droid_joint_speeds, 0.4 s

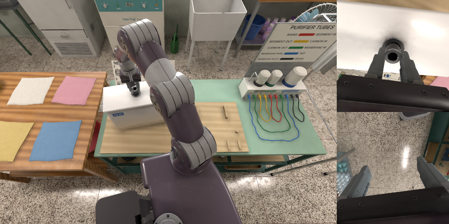R joints 27 -5 22 124 0 39 -27, 293 -307 451, 0 0 -100, 0 100 0, 94. L joints 109 45 11 83 1 42 -27, -88 633 330, 1 0 -100, -99 14 -1, 32. Torso joints 900. Base. Head 76 60. Camera -44 67 999, 12 49 -86, 97 -24 0

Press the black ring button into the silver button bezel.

[0.00, 0.00, 0.00, 0.00, 0.00, 0.00, 0.00, 0.00, 0.00, 0.11, 0.05, -0.05, 0.00, -0.11, 0.00, 0.99, 0.000, 0.000, 0.000, 0.000, 0.00, 0.00]
